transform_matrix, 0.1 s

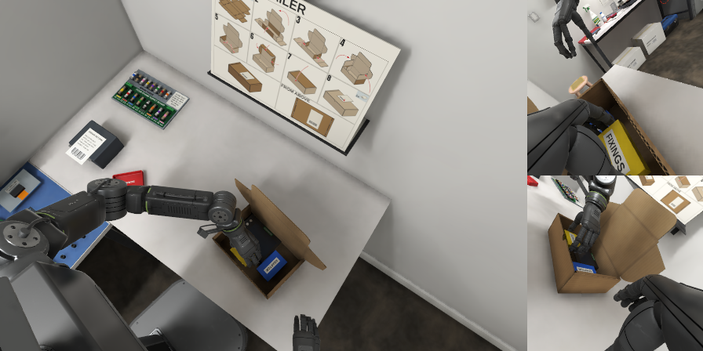R 343 -260 131, 13 11 -98, 74 65 17, 78, tips 12 -6 105, 18 85 106, 3 85 105, -11 85 102, -24 84 88. L 389 6 61, -10 0 -99, 3 100 0, 65, tips 13 -2 105, 17 -79 106, 3 -79 105, -11 -79 102, -23 -77 91. Base. Camera 321 -158 1112, 26 27 -93, 72 -70 0
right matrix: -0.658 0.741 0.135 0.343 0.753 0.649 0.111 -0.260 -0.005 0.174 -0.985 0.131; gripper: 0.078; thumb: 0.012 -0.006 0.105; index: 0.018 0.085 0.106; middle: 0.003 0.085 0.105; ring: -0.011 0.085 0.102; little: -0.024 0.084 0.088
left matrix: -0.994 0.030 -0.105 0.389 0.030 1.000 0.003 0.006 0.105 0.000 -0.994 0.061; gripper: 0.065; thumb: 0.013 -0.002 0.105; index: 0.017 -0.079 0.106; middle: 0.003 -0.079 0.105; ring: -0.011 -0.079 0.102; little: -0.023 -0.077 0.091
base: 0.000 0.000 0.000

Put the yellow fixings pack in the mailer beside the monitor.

right matrix: -0.658 0.741 0.135 0.343 0.753 0.649 0.110 -0.260 -0.006 0.174 -0.985 0.131; thumb: 0.013 -0.006 0.105; index: 0.018 0.084 0.106
left matrix: -0.994 0.029 -0.102 0.390 0.029 1.000 0.004 0.006 0.102 0.001 -0.995 0.025; gripper: 0.050; thumb: 0.013 -0.013 0.105; index: 0.017 -0.074 0.106; middle: 0.003 -0.076 0.105; ring: -0.010 -0.076 0.102
